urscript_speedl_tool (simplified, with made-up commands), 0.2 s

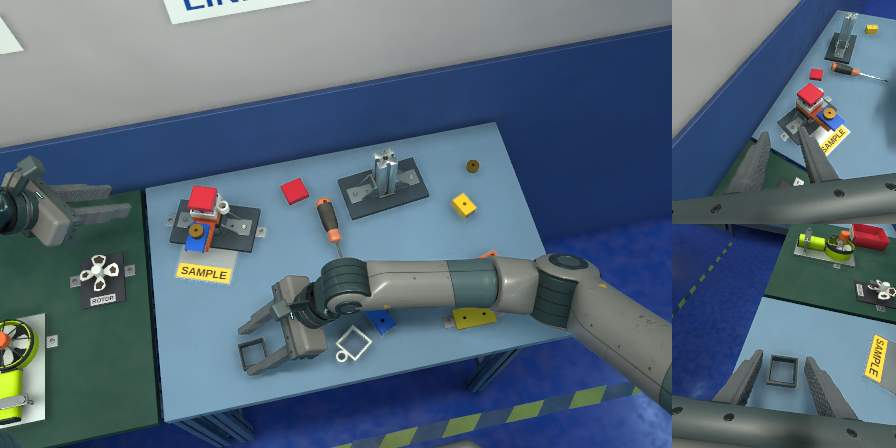R -179 1072 271, -65 73 -19, -28 0 96, 64. L -407 925 491, 44 77 47, 74 0 -67, 43. Base. Camera 1123, -3 90 43, 100 3 0

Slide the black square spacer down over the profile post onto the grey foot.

right: speedl(in_tool([-0.055, 0.000, 0.067, 0.03, -0.01, -0.03]), a=5)
right: rq_move(128)
left: speedl(in_tool([0.000, 0.000, 0.000, 0.00, 0.00, 0.00]), a=5)
left: rq_move(170)
set_base([0.000, 0.000, 0.00])
